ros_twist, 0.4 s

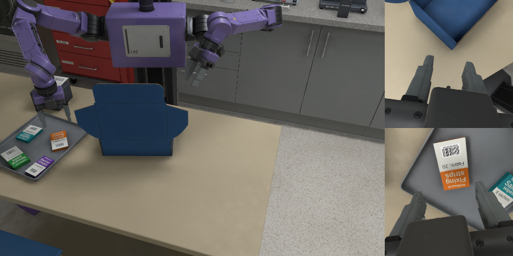R 547 -290 944, 0 0 -100, 38 -93 0, 74. L 456 189 1056, 31 -46 -83, -83 -56 0, 44. Base. Camera 1507 191 1716, -76 0 -64, 0 100 0

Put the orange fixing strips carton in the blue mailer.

right_twist: {linear: {x: 0.041, y: -0.010, z: -0.137}, angular: {x: 0.00, y: 0.01, z: -0.03}}
right_gripper: {position: 0.068}
left_twist: {linear: {x: -0.001, y: -0.002, z: 0.001}, angular: {x: 0.00, y: 0.00, z: 0.00}}
left_gripper: {position: 0.044}
cmd_vel: {linear: {x: 0.000, y: 0.000}, angular: {z: 0.000}}
